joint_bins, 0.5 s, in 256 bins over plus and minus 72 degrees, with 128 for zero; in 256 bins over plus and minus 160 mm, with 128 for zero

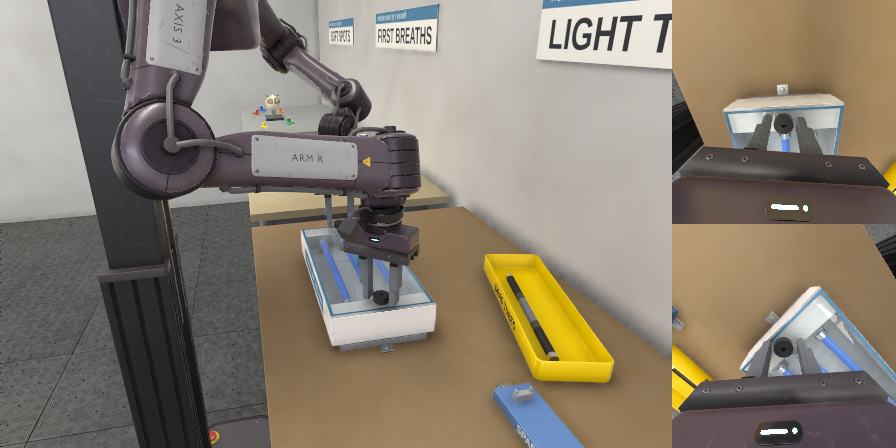R joints -16 24 -12 105 -68 -70 38, 291 -199 86, 1 0 -100, -74 67 -1, 36. L joints 35 41 -82 103 -64 -45 39, 292 132 86, 0 0 -100, 99 -15 0, 35. Torso joints 945. Base. Camera 98 -844 483, 17 91 -38, 98 -20 -3

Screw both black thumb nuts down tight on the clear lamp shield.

148 153 95 128 128 147 53 84 109 126 151 127 122 118 224 82 128 128 128 128
